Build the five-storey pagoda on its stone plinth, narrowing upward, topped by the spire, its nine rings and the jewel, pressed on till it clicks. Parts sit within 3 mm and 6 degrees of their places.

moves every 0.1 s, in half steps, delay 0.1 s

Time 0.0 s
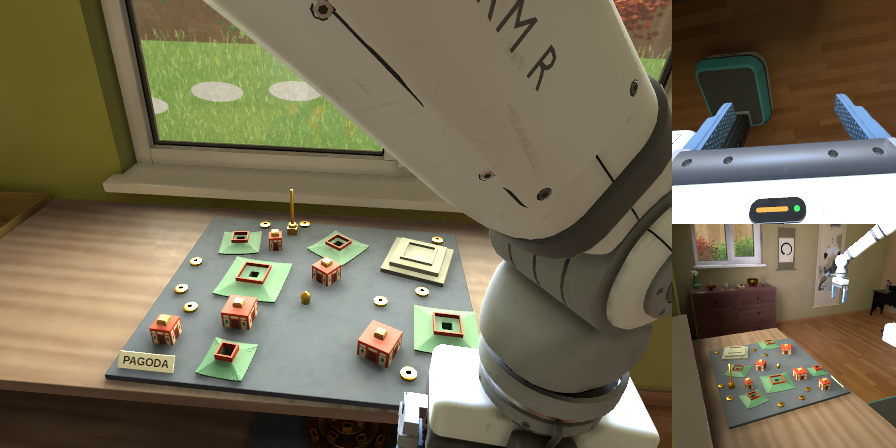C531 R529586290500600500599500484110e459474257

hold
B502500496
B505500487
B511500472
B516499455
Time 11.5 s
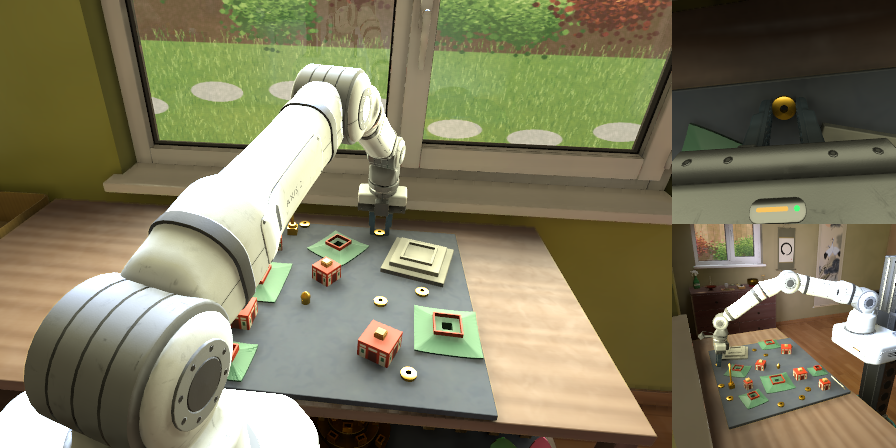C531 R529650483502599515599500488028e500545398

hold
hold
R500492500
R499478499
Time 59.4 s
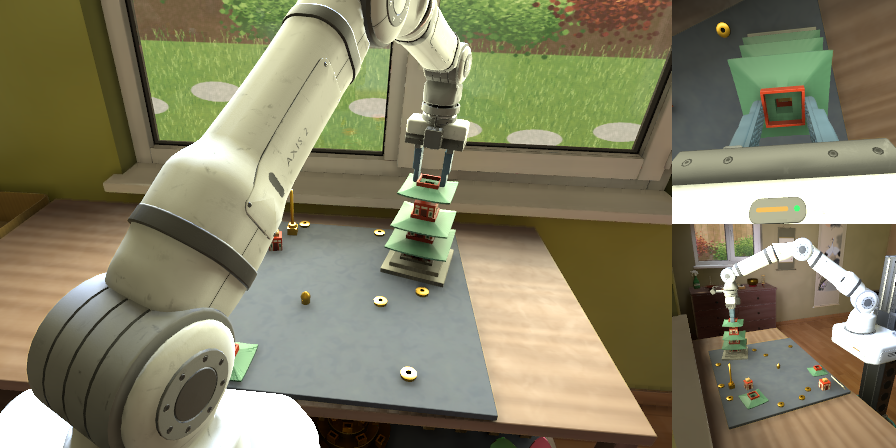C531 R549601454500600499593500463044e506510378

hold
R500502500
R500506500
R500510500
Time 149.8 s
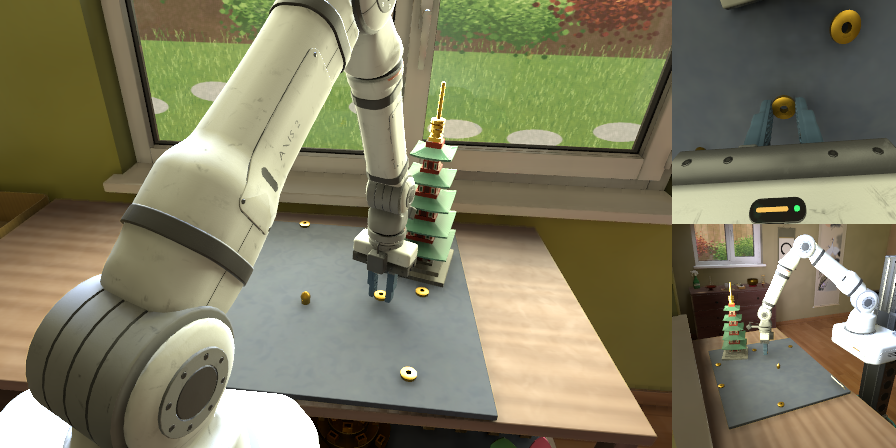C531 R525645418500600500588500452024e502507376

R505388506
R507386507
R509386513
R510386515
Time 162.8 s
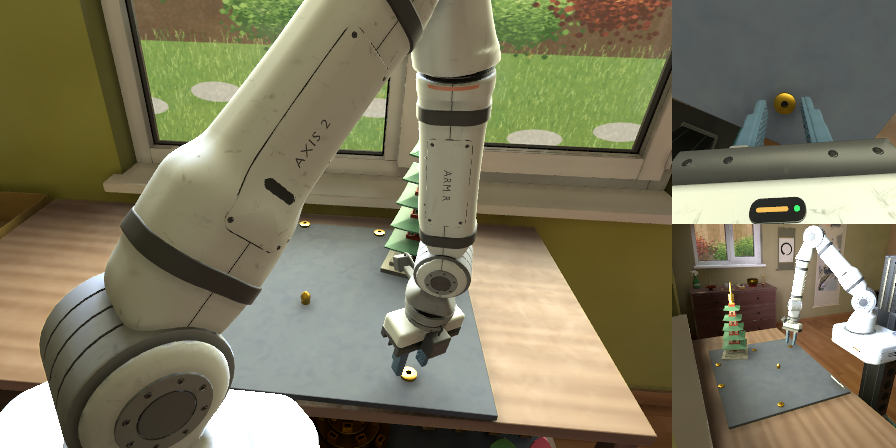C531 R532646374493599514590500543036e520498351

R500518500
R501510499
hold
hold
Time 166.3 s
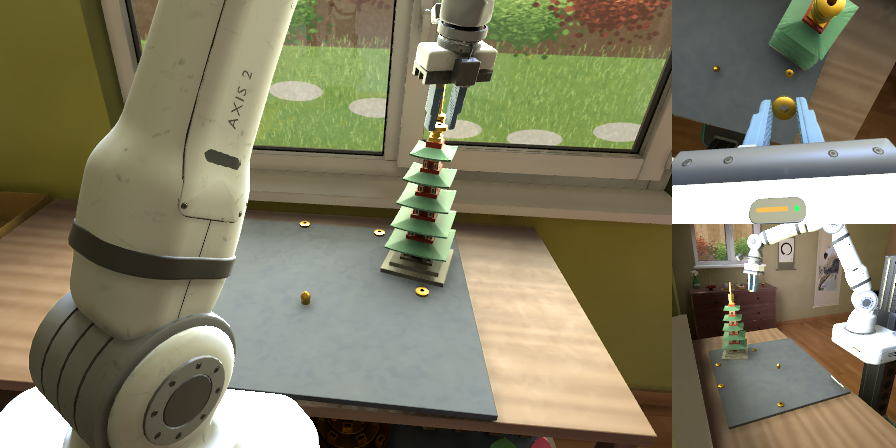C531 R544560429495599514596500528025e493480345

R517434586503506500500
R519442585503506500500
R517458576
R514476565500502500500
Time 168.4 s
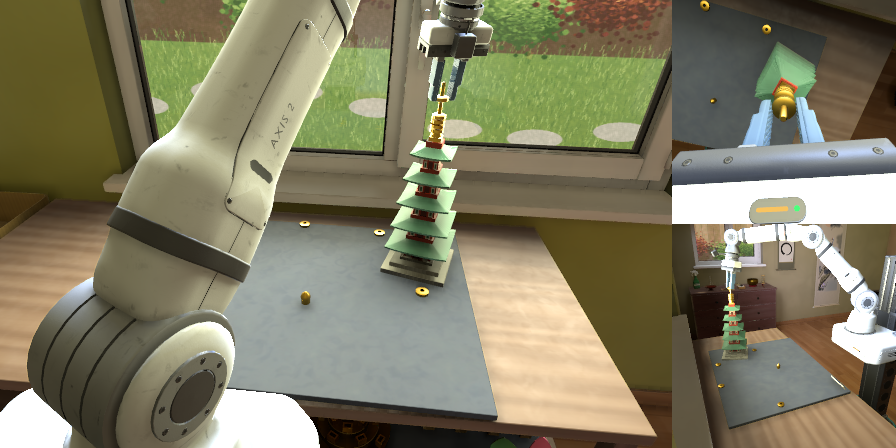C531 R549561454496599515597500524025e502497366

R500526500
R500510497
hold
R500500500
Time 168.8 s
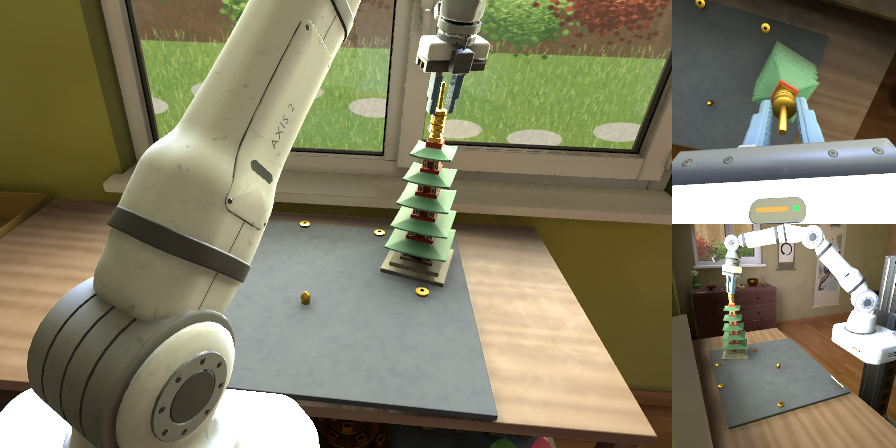C531 R549564454496599515597500524025e502497366

hold
hold
hold
R500500500500500500511
hold
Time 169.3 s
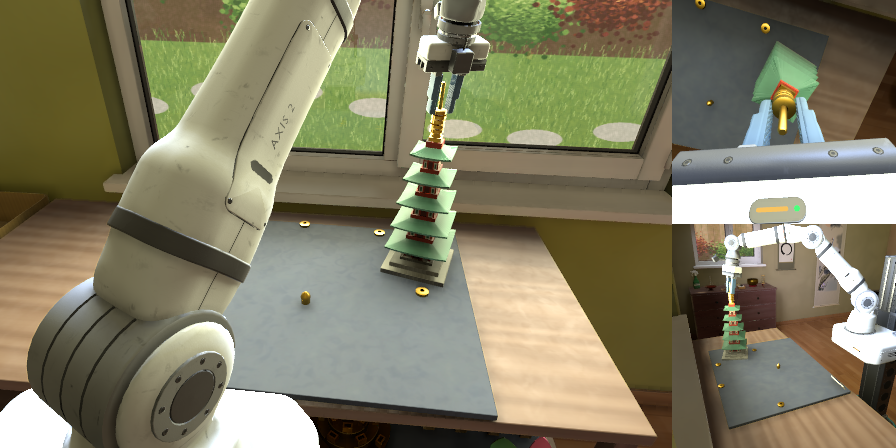C531 R549564454496599515597500524025e502497366

hold
R499500499
R499498499
R500482500
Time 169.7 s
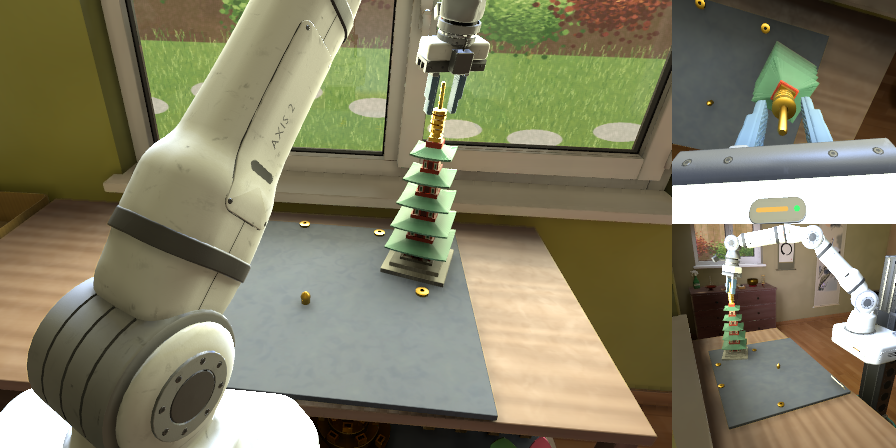C531 R549564454496599515597500524036e502497366

R500462500
R501432499
R500414497
R501420492500504500500
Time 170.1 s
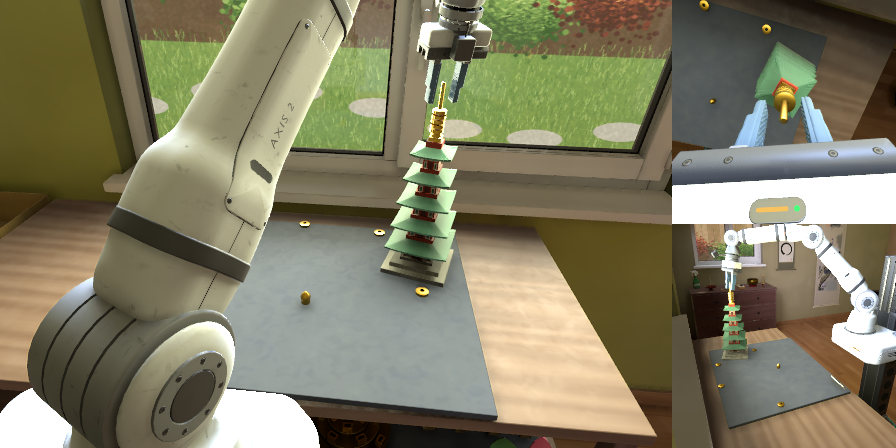C531 R549554454496599515597500524036e502496366

R498448483500510500500
R498496467500514500500
R496542453500516500500
R496578447500520500500
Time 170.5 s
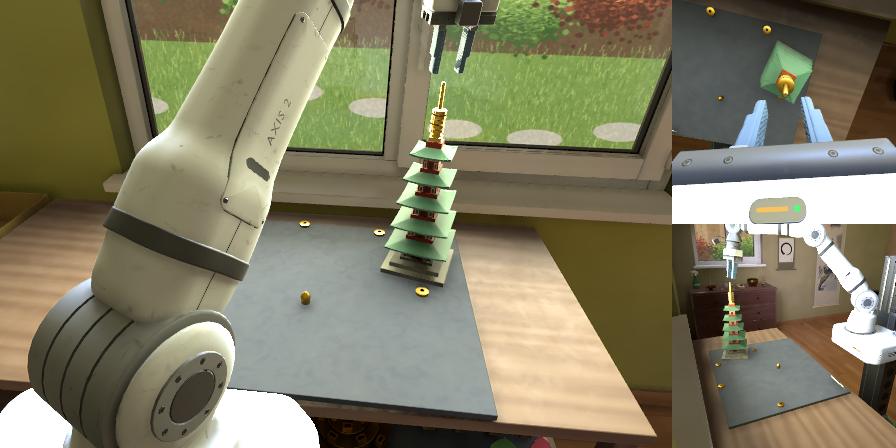C531 R549547449497599515599500516036e499491360

R495596449500522500500
R496606456500524500500
R497608460500524500500
R498610464500524500500
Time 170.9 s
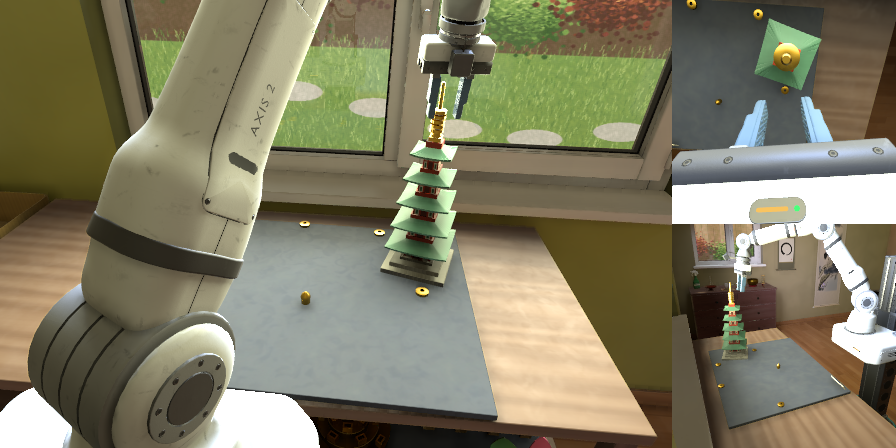C531 R548565440499599516600500502036e497487355

R498610467500524500500
R498612470500522500500
R497612473499518499500
R497612476499510499500
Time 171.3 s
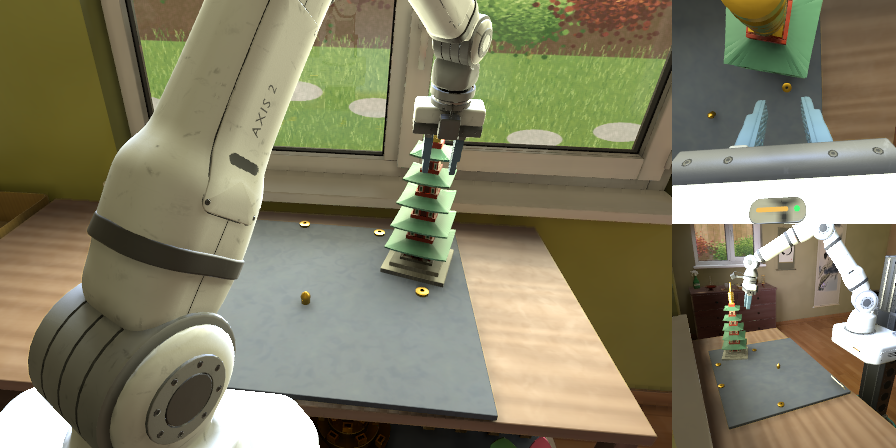C531 R548591433502599516599500484036e499489356

R498612480500504500500
R498614483
R498614486
R498614489
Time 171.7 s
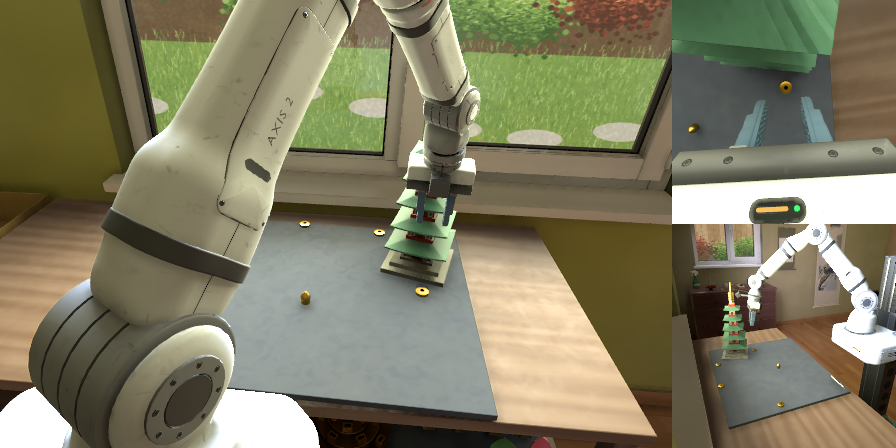C531 R547612429503599515598500481036e504494361

R499612490
R499602493
R499586496
R499560499
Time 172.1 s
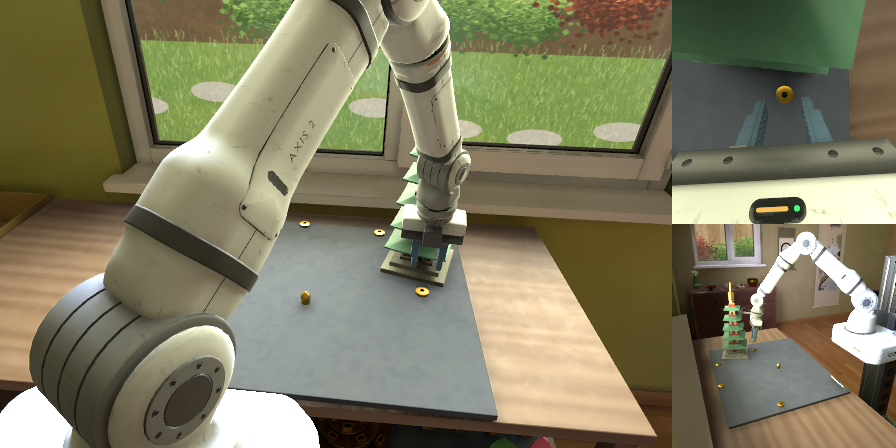C531 R547638427503599515598500481036e512507371

R500538500
R500516500
R500504500
hold
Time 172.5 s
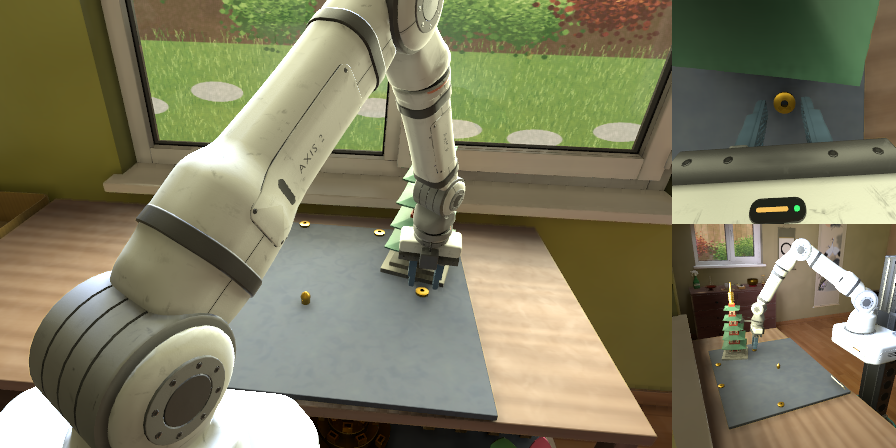C531 R547645426503599516598500481036e513511373

hold
R500510500
R500522500
R500526500
R500518500
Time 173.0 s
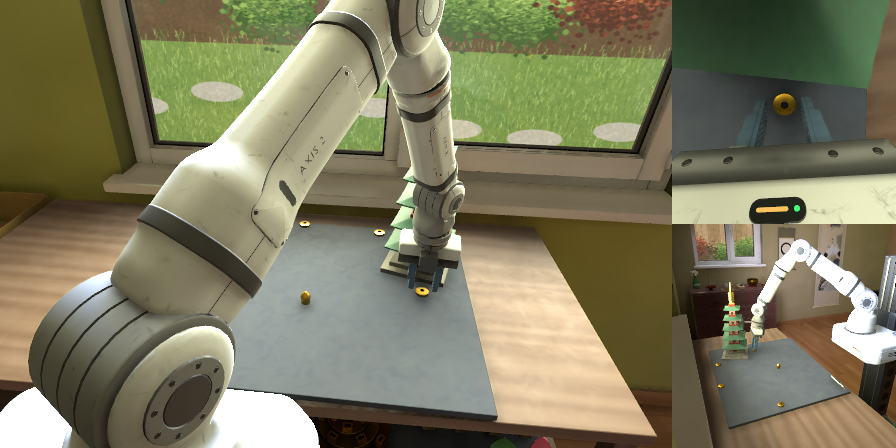C531 R547647426503599515598500481036e514512374

R500510500
hold
hold
R500498500500500500485
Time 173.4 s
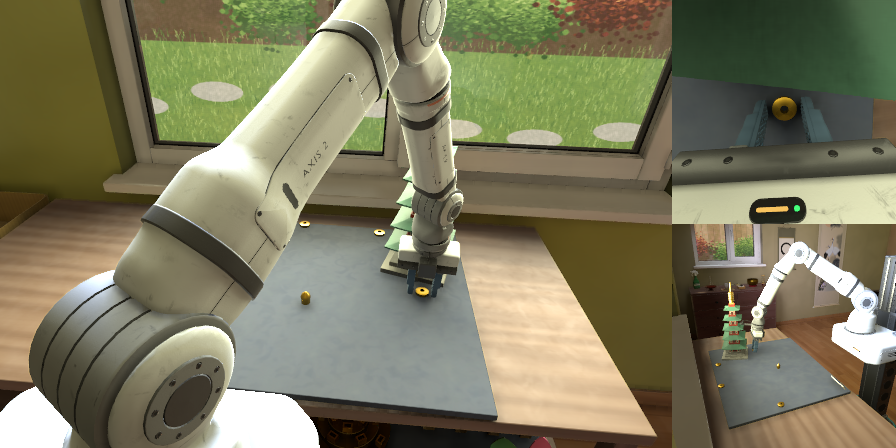C531 R547650427503599516598500481036e514514375

hold
hold
hold
hold
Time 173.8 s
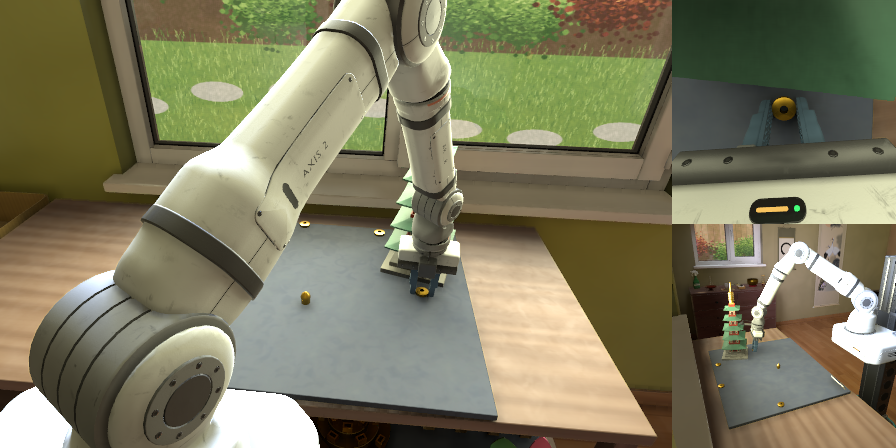C531 R547650427503599515598500481026e514514375

hold
R500482500500500500494
R500462500
R500432500
R500410500
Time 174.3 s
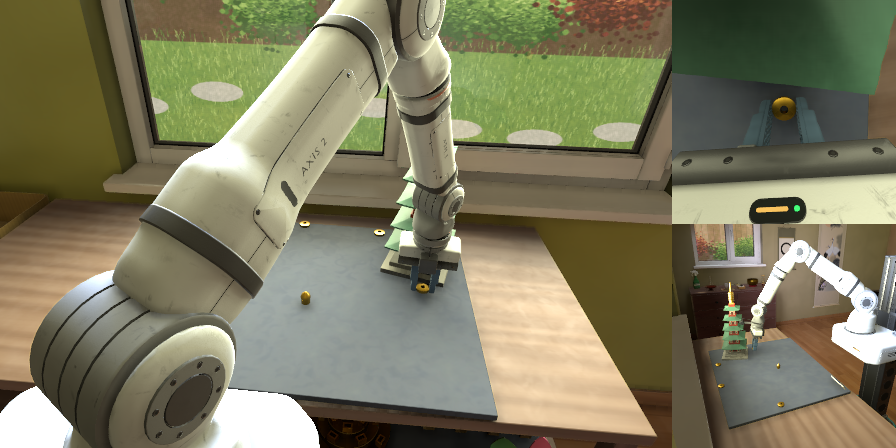C531 R547645427503599516598500481025e512509372

R501394501
R500390503
R501388504
R500388506
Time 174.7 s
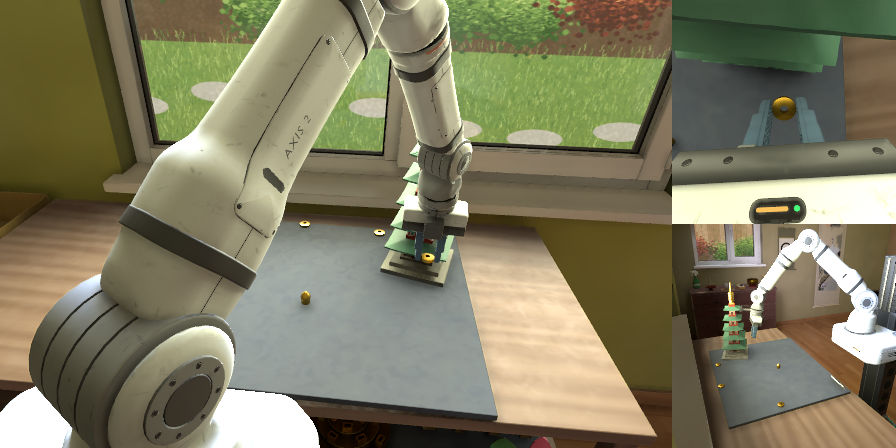C531 R547623427503599516598500481025e506497363

R501388507
R501390510
R501390513
R502390514
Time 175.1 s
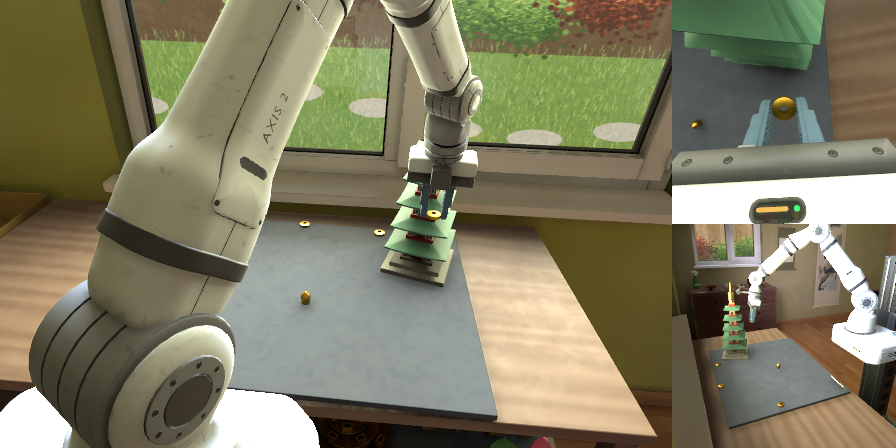C531 R547599429503599515598500481025e499488356

R500390516
R503392519
R503392524
R503392527
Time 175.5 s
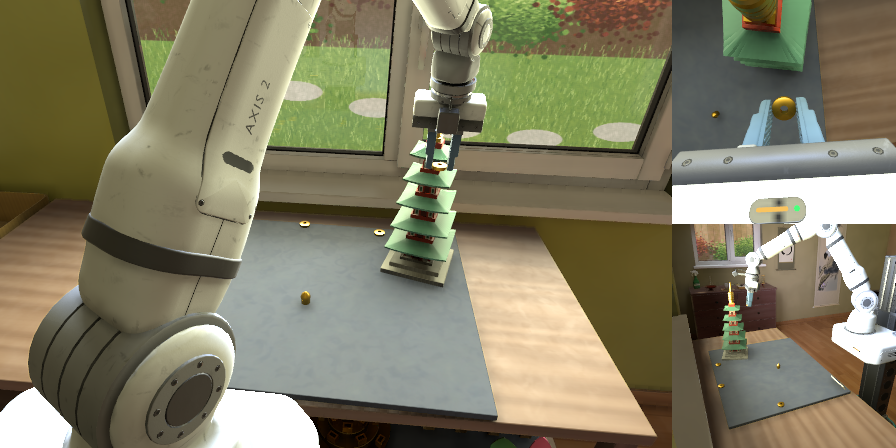C531 R548576433503599515598500481025e495484352

R502394533
R503398540
R505406551
R506416561
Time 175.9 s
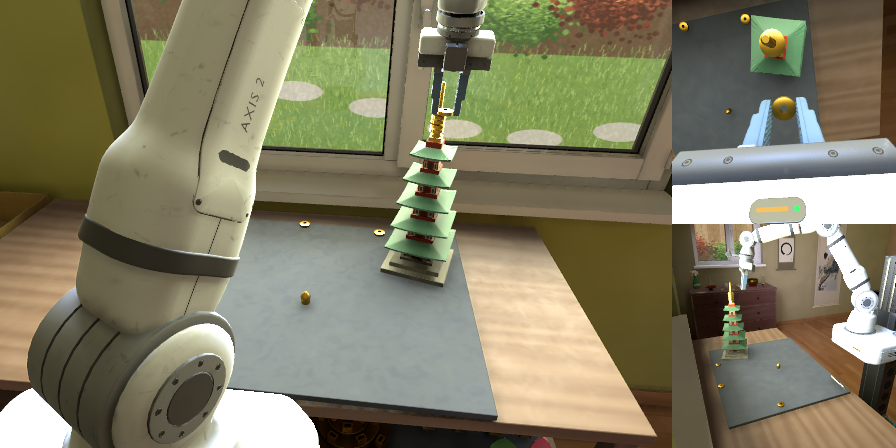C531 R548557439503599515598500481025e495485353

R507448566
R506482564
R504510544
R503520519
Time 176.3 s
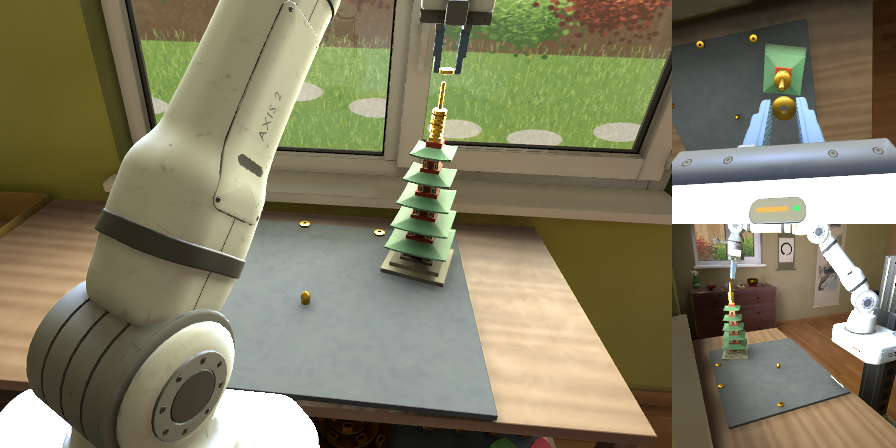C531 R549545453503599515598500481025e499494365

R501514501
hold
hold
hold
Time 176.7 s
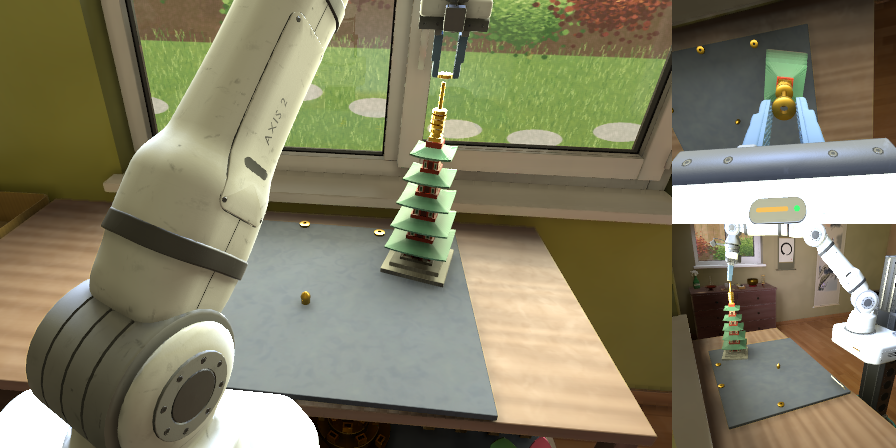C531 R550548454503599515598500481025e500495365

R500502500
R499506501
R499510501
R499512499
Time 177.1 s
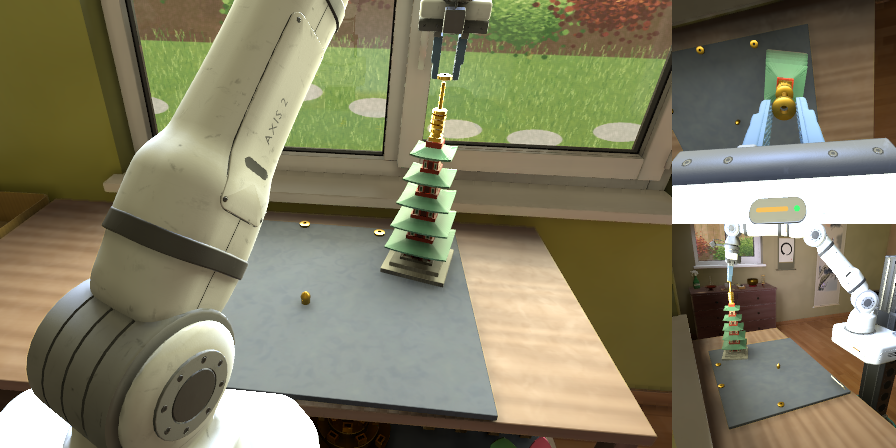C531 R549549455503599515598500481025e500495365

R500516497
R501524499
R500540500
R500554500
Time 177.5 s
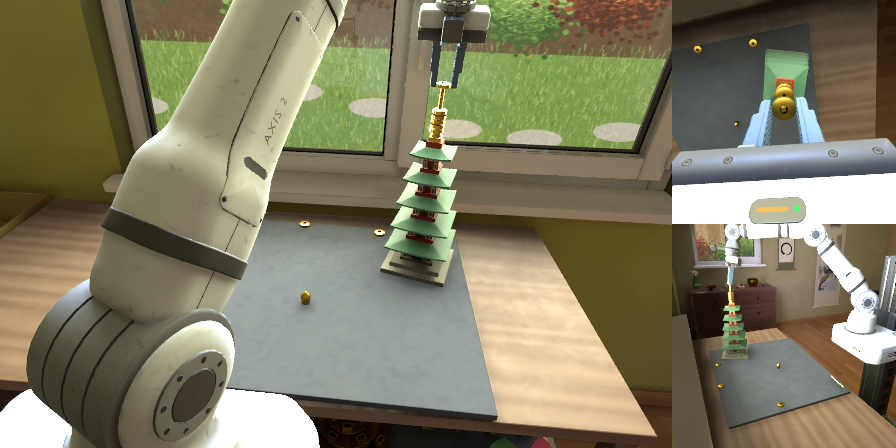C531 R550554454503599515598500481025e499494365

R500548500
R500532500
hold
hold
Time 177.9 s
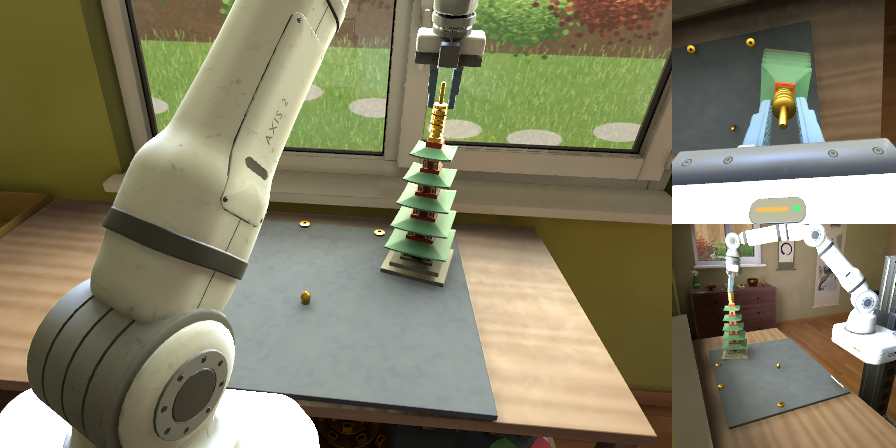C531 R550562454503599515598500481025e500495365

R500500500
hold
R500500500500500500511
hold
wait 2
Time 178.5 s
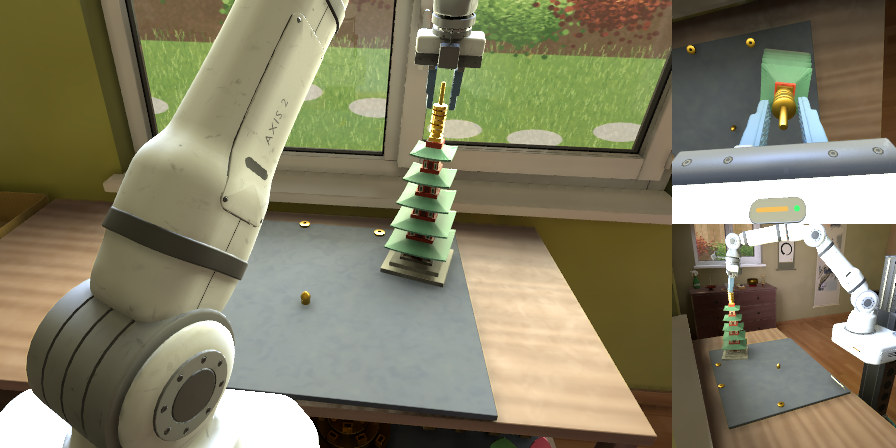C531 R549562454503599515598500481036e500495365

R499496499
R499482499
R500464500
R500436500
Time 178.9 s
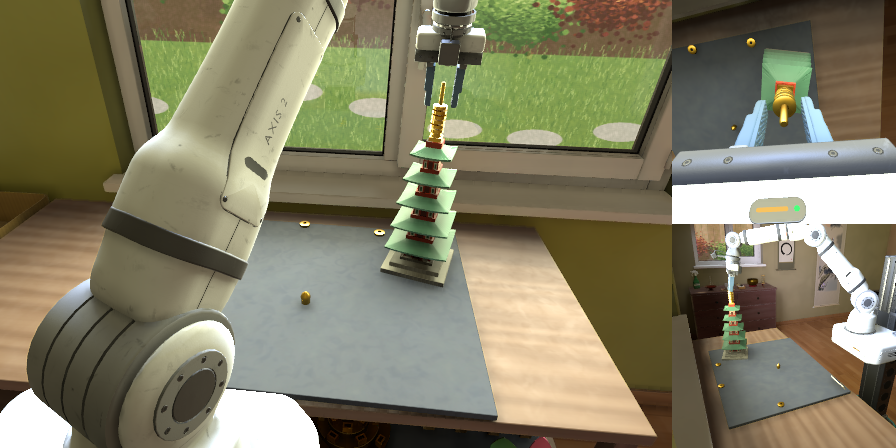C531 R549559454503599515598500481036e499495365

R496420498
R473434497
R446464497497500500500
R418502498
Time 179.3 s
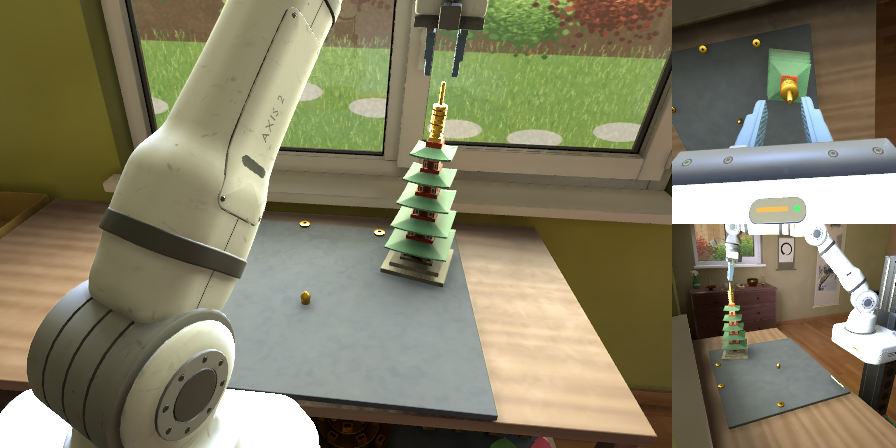C531 R546546454503599515598500480036e498493364

R404530497496498501500
R398550496
R400558498496498501500
R401562497
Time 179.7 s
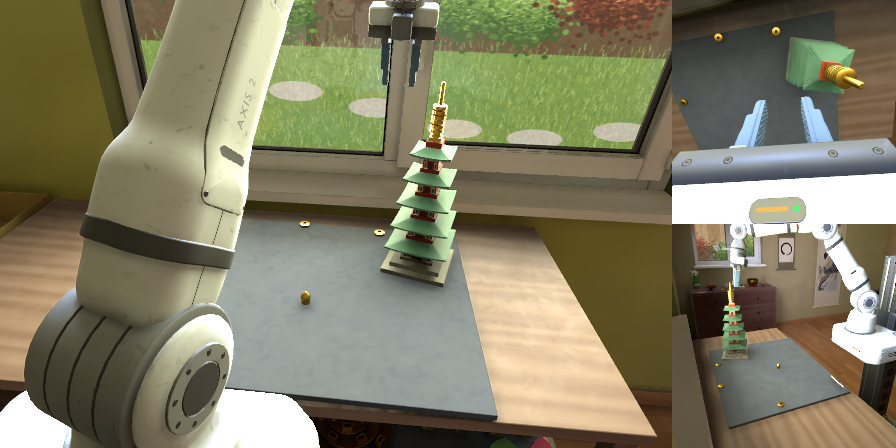C531 R523555453503599512598499482036e486486360

R405564496
R407564494499500501500
R408566496496500501500
R407568497496498501500
